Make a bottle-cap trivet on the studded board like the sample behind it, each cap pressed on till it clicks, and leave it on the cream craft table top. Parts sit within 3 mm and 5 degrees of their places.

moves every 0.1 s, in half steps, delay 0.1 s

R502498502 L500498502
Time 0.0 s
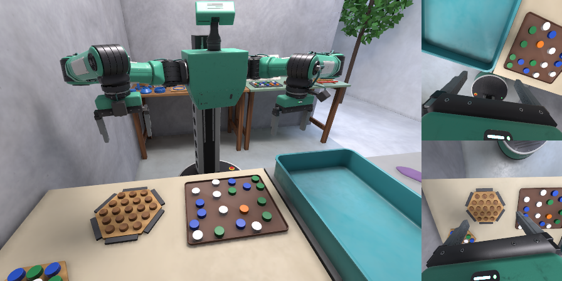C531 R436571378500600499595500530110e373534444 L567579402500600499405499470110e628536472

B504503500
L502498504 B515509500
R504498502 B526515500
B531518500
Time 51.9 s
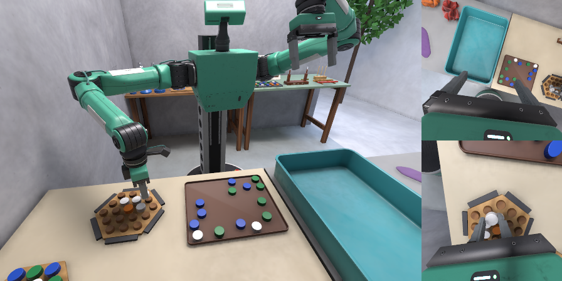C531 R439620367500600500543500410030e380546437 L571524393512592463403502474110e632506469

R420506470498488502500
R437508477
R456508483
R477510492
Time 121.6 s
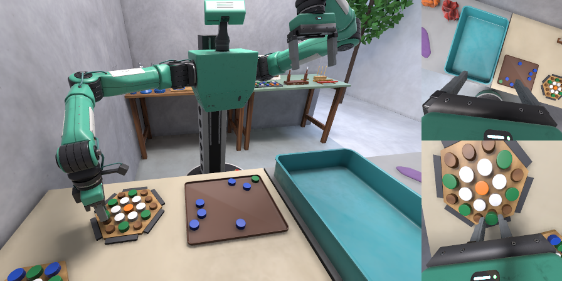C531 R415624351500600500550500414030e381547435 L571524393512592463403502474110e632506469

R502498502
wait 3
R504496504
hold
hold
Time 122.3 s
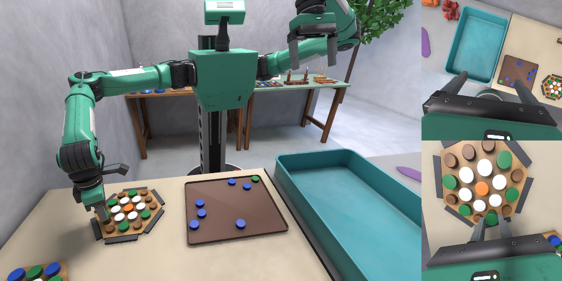C531 R415624351500600500550500414030e381547435 L571524393512592463403502474110e632506469

hold
R502504502
R502510502
R502516502
R502516502
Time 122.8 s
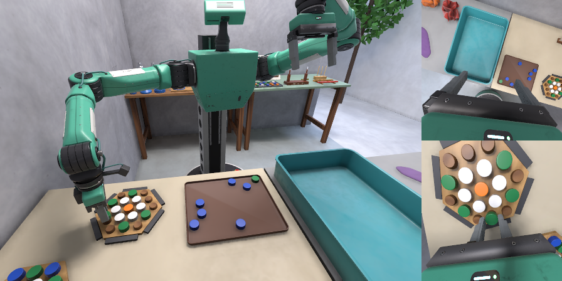C531 R415625350500600500550500414030e382547434 L571524393512592463403502474110e632506469

R500516502
R502514502498500498500
R502510502
R502508504
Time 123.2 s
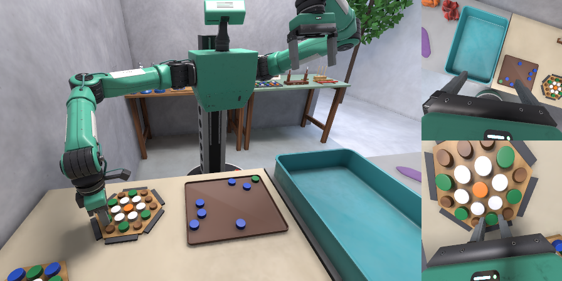C531 R415629350500600500550500414030e382548434 L571524393512592463403502474110e632506469

R502510504
hold
hold
R502498504
R502490504
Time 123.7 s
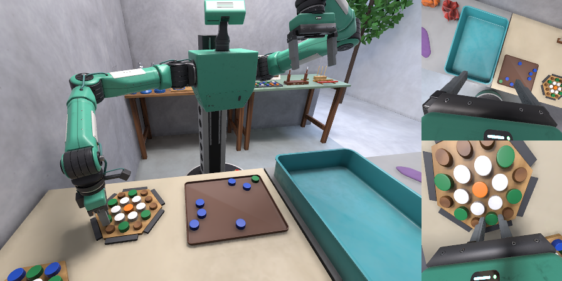C531 R415629350500600499550499414030e382548434 L571524393512592463403502474110e632506469

R502488504
hold
hold
hold
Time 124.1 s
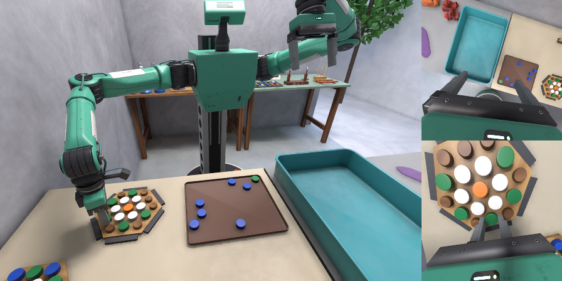C531 R415628350500600499550499414030e382548435 L571524393512592463404502474110e632506469

hold
R502500502
R502502502502500500510
R502502504500500500505
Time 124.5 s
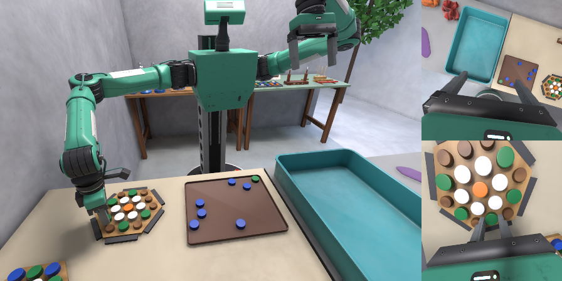C531 R415628350500600499550499414030e382548435 L571524393512592463403502474110e632506469

hold
hold
R500494502
R506482503
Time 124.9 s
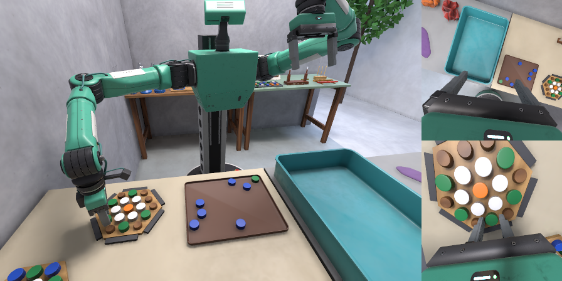C531 R415628351500600499550499414035e382548434 L571524393512592463403502474110e632506469

R519470508500500500505
R544466519
R569468529
R590476537
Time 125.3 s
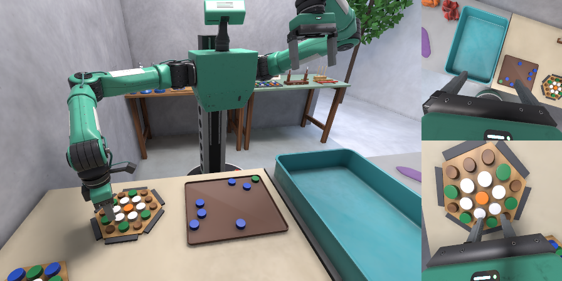C531 R422623353500600499550499414040e381547435 L571524393512592463403502474110e632506469

R603482541e522486478
R609488543
R609490545
R609494545
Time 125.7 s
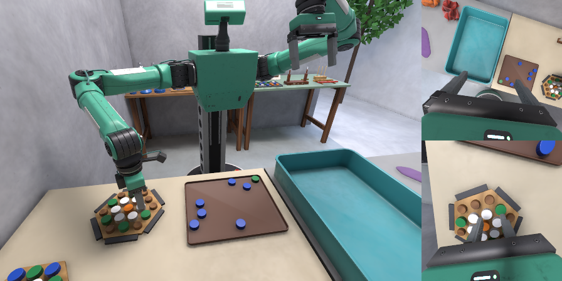C531 R443620361500600499550499414040e384545432 L571524393512592463403502474110e632506469

R609494545
R609496545502500500500e548494459
R611496544e559488453
R611496544e560492455
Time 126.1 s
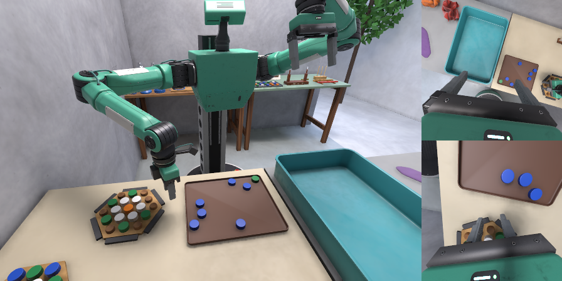C531 R466620369500600500550500414040e392544425 L571524393512592463403502474110e632506469

R611496544e566498455
R609498545e568498457
R607500545e574498458
R609498545
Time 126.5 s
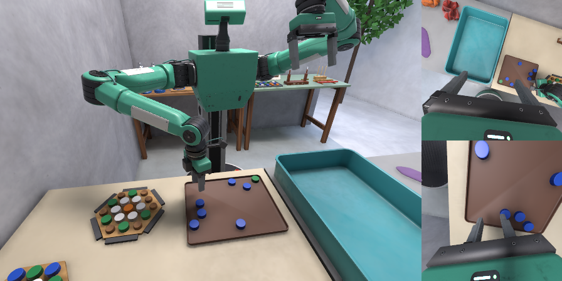C531 R490620378500600500550500414040e405542415 L571524393512592463404502474110e632506469

R609498543
R609500543
R609502545
R609502543e602502471
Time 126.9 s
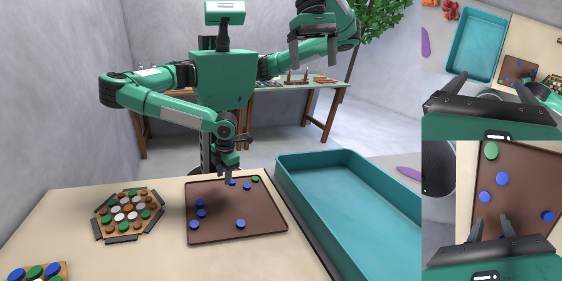C531 R513620387500600500550500414040e422542407 L571524393512592463403502474110e631506469

R607504543e604500477
R597508540
R582510533
R563514525
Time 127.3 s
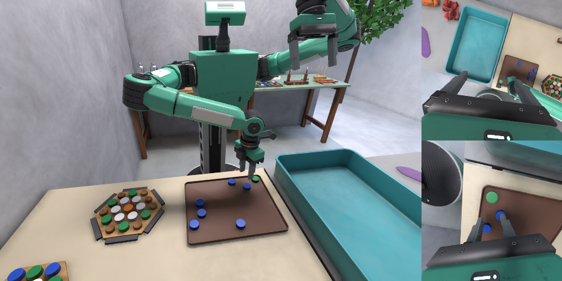C531 R534622395500600500550500414040e443543402 L571524393512592463403502474110e631506469

R542518518
R521516510
R507510505
hold
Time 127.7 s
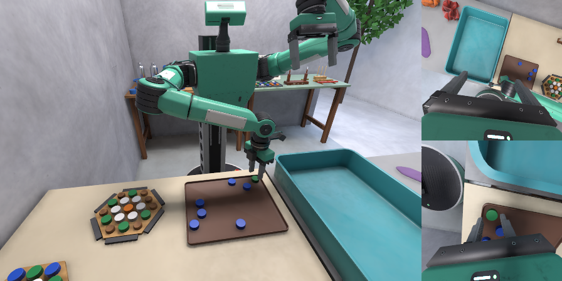C531 R542625398500600500550500414040e453545401 L571524393512592463403502474110e631506469

R498500502
hold
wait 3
R498500500
hold
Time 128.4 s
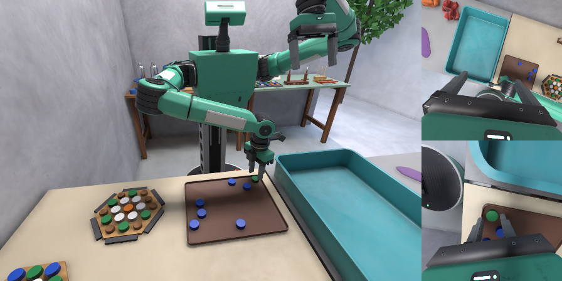C531 R542626398501600500550500414040e453546401 L571524393512592463403502474110e631506469

hold
R498498502
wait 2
R500506500
R502516500500498502500
R502518502
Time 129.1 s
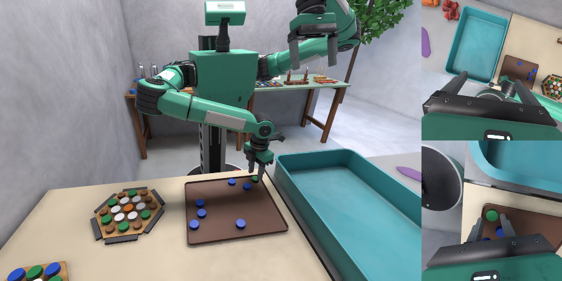C531 R542626397501600500550500414040e453546401 L571524393512592463403502474110e631506469

R500514502
R500508502
hold
hold
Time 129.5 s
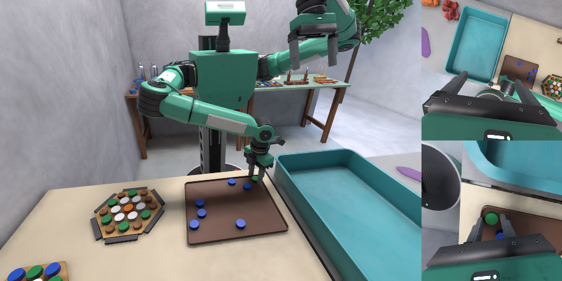C531 R542630397500600500551500414040e454548401 L571524393512592463403502474110e631506469

R498498502500500500461
hold
hold
hold
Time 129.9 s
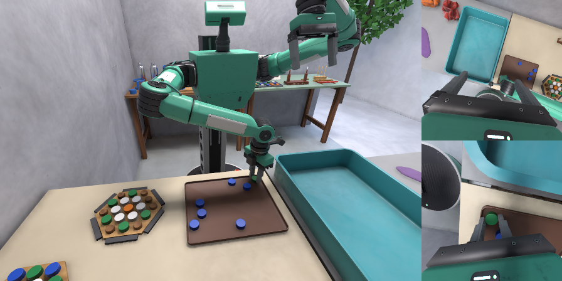C531 R542630397500600500551500414030e454548401 L571524393512592463403502474110e631506469

R500496502
R496482500
R486466498
R459460490
R434464485
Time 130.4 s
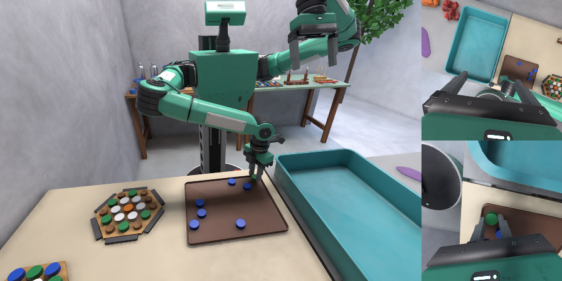C531 R541627397500600500551500414030e452546401 L571524393512592463403502474110e631506469

R411472479
R399480477e407484516
R395488473e408488520
R397492475e406492526
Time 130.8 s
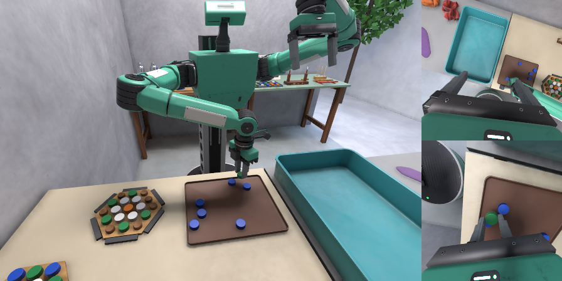C531 R524621393500600500551500414030e435543404 L571524393512592463403502474110e632506469

R397496475
R395496475
R397494475
R397498475
